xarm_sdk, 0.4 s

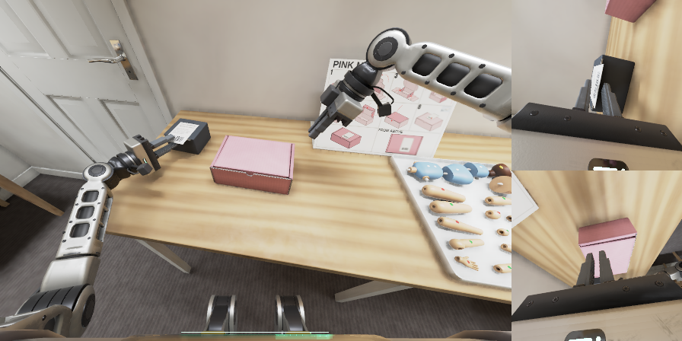R 506 -159 963, 6 42 -91, -99 15 1, 10. L 571 285 878, 82 -57 -9, -7 5 -100, 20. Base. Head 0 49. Camera 118 0 1244, 66 0 -75, 0 -100 0
right.set_servo_cartesian([505.9, -158.6, 963.3, 179.6, 25.1, -98.8])
right.set_gripper_position(79)
left.set_servo_cartesian([570.6, 284.6, 877.5, -95.0, -0.2, -125.1])
left.set_gripper_position(155)
base.move(0.0, 0.0, 0.0)
head.move(0.1, 48.6)

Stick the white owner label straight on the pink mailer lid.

right.set_servo_cartesian([514.8, -155.4, 963.5, 179.7, 25.1, -100.7])
left.set_servo_cartesian([575.2, 282.4, 877.4, -95.1, -0.1, -125.1])
